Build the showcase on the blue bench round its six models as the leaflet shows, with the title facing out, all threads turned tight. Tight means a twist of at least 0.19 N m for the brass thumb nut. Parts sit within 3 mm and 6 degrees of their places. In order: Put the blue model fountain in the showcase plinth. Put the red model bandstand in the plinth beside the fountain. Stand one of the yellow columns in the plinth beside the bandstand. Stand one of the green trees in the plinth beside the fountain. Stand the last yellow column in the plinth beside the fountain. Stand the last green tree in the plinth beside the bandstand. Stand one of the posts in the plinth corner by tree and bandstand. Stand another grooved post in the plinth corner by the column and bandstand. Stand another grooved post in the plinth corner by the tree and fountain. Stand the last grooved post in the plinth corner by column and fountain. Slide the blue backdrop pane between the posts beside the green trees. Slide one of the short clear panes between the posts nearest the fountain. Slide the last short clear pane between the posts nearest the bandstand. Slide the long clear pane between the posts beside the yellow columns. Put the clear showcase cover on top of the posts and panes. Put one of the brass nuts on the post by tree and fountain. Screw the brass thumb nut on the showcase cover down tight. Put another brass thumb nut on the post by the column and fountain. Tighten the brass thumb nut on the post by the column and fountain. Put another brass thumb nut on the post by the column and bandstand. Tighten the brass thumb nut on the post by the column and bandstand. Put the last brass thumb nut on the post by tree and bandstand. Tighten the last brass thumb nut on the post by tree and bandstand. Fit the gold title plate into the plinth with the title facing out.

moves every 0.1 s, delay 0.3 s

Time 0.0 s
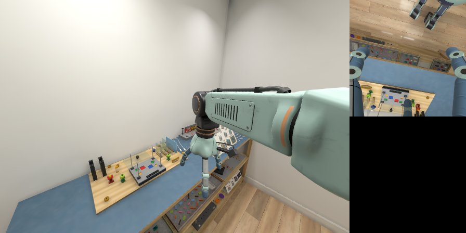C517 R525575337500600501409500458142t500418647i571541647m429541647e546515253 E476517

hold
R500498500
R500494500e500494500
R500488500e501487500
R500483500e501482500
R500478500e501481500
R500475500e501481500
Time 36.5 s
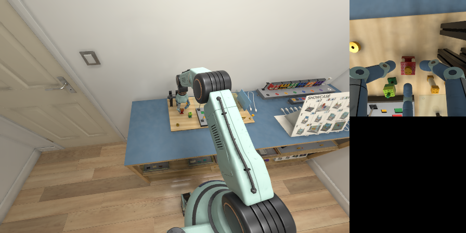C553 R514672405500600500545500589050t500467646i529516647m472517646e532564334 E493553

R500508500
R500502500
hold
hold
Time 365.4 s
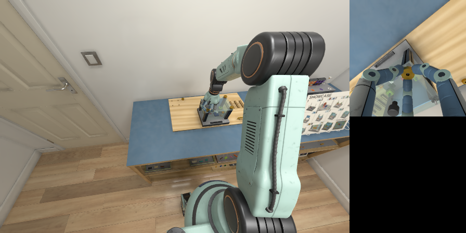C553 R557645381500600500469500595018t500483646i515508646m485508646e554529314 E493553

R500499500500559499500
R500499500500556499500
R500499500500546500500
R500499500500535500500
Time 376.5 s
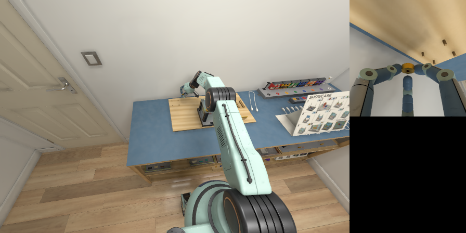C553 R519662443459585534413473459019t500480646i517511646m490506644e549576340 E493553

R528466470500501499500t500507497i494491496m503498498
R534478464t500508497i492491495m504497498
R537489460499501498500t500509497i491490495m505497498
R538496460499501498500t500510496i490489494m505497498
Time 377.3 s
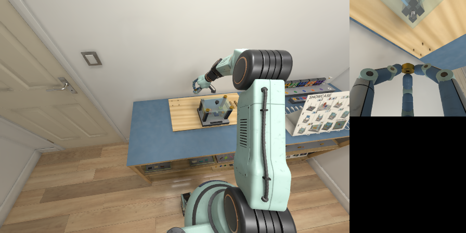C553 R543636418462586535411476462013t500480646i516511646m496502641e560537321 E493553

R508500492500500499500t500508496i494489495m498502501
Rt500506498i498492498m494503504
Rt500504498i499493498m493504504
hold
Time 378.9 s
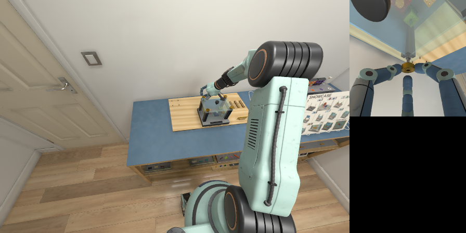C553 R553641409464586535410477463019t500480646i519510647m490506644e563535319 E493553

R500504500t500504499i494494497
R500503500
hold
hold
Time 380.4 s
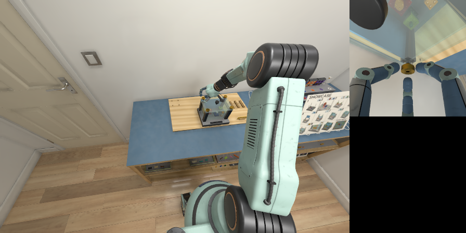C553 R553643409464586535410477463030t500475646i522513646m484509645e563536320 E493553

R500500501498487493500m498501501
R501500501498486492500t500499500
R501500500497486492500
R500500500497486492500
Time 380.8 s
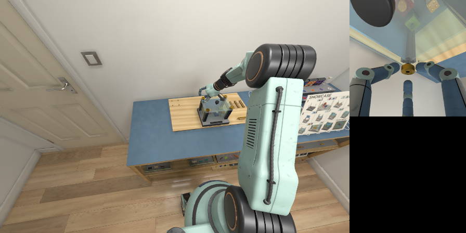C553 R553644409465589530413482454035t500475646i522513646m479513646e562538321 E493553

R500500501498486492500i501500500
R500500501498486492500
R499501500498486492500
R500501500498486492500
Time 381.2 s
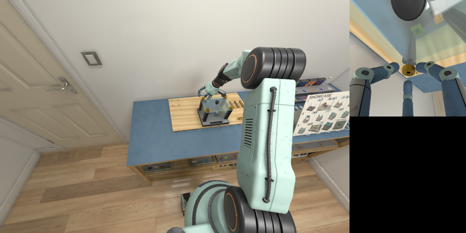C553 R553644409471594520423490437036t500474646i522513646m478513646e561540323 E493553

R500500500498486493500
R499500500497486493500
R499501501497486492500
R500501501498486492500
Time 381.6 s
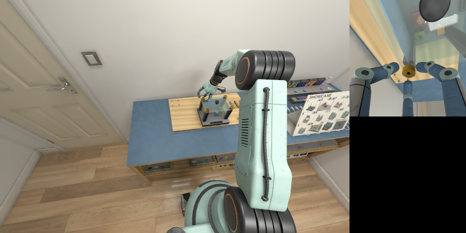C553 R553644409479597512438496422036t500474646i523513646m478513646e558543326 E493553

R500500500498486492500
R500500499498486492500
R500501500498486492500
R499501500498487493500
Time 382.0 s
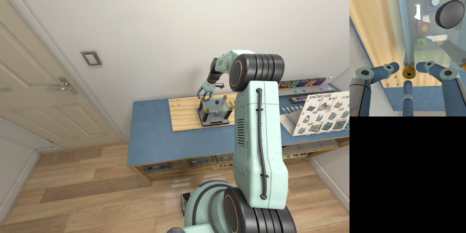C553 R553644408489599505455499410036t500474646i523513646m478513646e555546328 E493553

R499500500498492495500
R500499500499497498500
hold
hold
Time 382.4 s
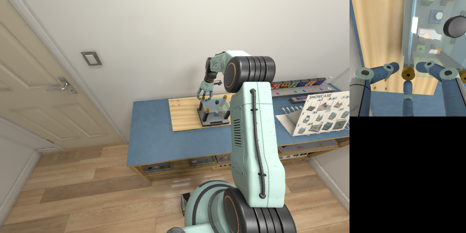C553 R553644408499600500474500403036t500474646i523513646m478513646e553548329 E493553

R500501500500502500500t500503500i497499500m502499500
R499500499500503500500t500504500i496498500m503498500
R499500499500504500500t500504500
R500500500500507500500t500504500i496498500m503498500
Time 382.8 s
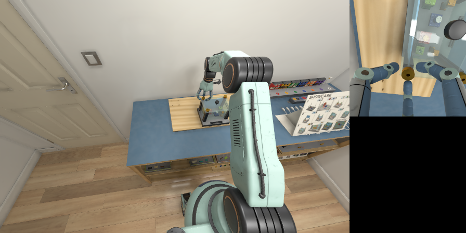C553 R554644408500600500475500403036t500474646i523513646m478513646e552548329 E493553

R500500500500512500500t500504500i496498500m503498500
R500500500500521500500t500504500i496498500m503498500
R500500500501536500500t500504500i496498500m504498500
R500500500501549500500t500504500i501500500m504498500
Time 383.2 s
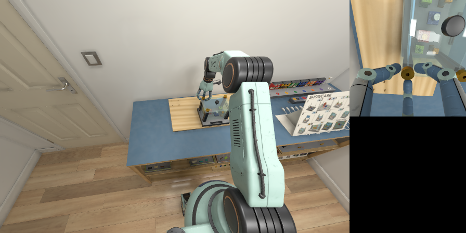C553 R553644408500600500466500406027t500479646i518511646m481511646e552548329 E493553

R500500500500556500500t500501500i499499500m501499500
R500500500500557500500t500506497i492496496m506495496
R500500500500556499500t500511494i485492492m512491492
R500500500500557500500t500514493i482490490m516490490
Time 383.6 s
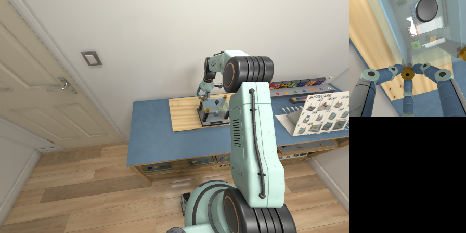C553 R553644408500600500419500442022t500482647i517509647m484510647e553547329 E493553

R500500500500557500500
R500499499500557500500m515492492
R500499500500556500500
R500499500500557500500i484490491
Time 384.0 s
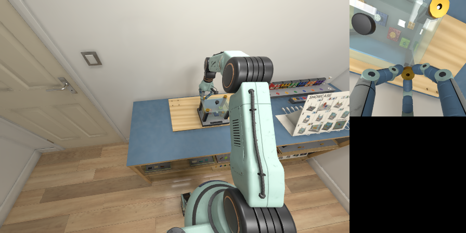C553 R553645408500600500403500523018t500483646i515509646m485508645e553548329 E493553

R500499500500558499500
R499499500500557499500
R499499500500557500500
R499499500501557500500
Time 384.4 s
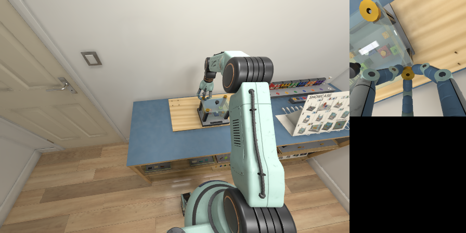C553 R554645408500600500453500589018t500483646i515508646m485508645e553548329 E493553

R500500500501558500500
R499500500500556500500
R499499500500557500500
R500499501500558499500
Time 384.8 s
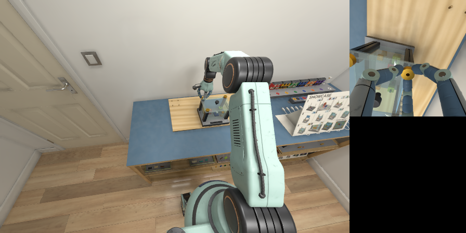C553 R553645408500600500537500593018t500483646i515508646m485508645e553547329 E493553

R500499501500557499500
R500499501500557499500
R500500500501558500500
R500500500501558500500
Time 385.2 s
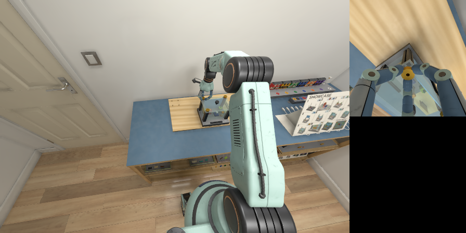C553 R553645408500600500594500533018t500483646i515508646m485508646e553548329 E493553

R500499501500557499500
R500499501500558499500
R500500500500557500500
R501499500500553500500
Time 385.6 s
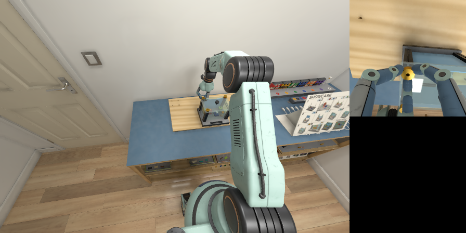C553 R553645408500600500587500450018t500483646i515508646m485508646e552548329 E493553

R501499500500534500500
hold
hold
R500500500500500499500
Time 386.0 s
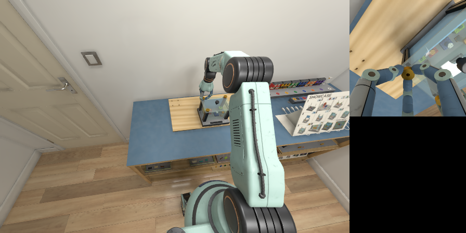C553 R553645408500600500525500403018t500483646i515508646m485508646e553547329 E493553

hold
R501499500500500500500
Rt500510495i488492493m511493494
R501499500500498500500t500503498i496497498m504498498
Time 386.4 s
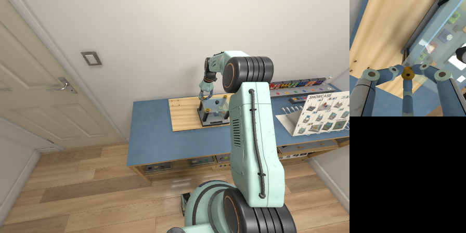C553 R553645408500600500521500402018t500483646i515508646m485508646e552547329 E493553

R500499500500493500500t500499500i501501500m499501500
R500500500500475500500t500497500i503502500m498502500
R500500500500456500500t500497500i503501500m498502500
R500500500500447501500
